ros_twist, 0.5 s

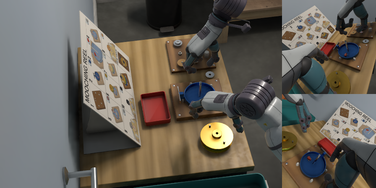R 611 305 110, -3 4 -100, 73 68 0, 24, tips 23 27 138, 24 90 140, 8 55 89. L 511 512 114, -3 -12 -99, -97 24 0, 119, tips 21 14 152, 30 -129 154, 6 -130 154. Camera 399 1415 1311, 24 -60 -76, -95 -30 -6

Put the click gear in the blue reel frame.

right_twist: {linear: {x: -0.029, y: -0.115, z: -0.105}, angular: {x: 0.01, y: 0.00, z: -0.26}}
right_gripper: {position: 0.034}
right_thumb: {thumb_x: 0.000, thumb_y: -0.004, thumb_z: 0.001}
right_index: {index_x: 0.000, index_y: 0.000, index_z: 0.000}
right_middle: {middle_x: 0.000, middle_y: 0.000, middle_z: 0.005}
left_twist: {linear: {x: 0.000, y: 0.000, z: 0.000}, angular: {x: 0.00, y: 0.00, z: 0.00}}
left_gripper: {position: 0.119}
left_thumb: {thumb_x: 0.000, thumb_y: 0.000, thumb_z: 0.000}
left_index: {index_x: 0.000, index_y: 0.000, index_z: 0.000}
left_middle: {middle_x: 0.000, middle_y: 0.000, middle_z: 0.000}
